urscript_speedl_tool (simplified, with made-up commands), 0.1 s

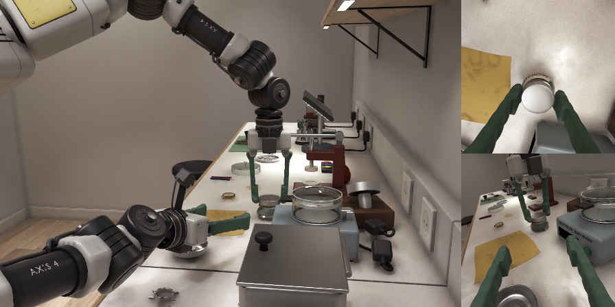R -25 337 871, 52 21 83, 85 0 -53, 90. L 87 352 1047, 0 100 -1, 100 -1 -8, 50. Camera 410, 0 23 97, 100 2 0

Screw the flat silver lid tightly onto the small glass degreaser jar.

right: speedl(in_tool([0.000, 0.001, 0.000, 0.00, 0.00, 0.00]), a=5)
right: rq_move(70)
left: speedl(in_tool([0.000, 0.004, 0.002, 0.01, 0.00, 1.28]), a=5)
left: rq_move(170)
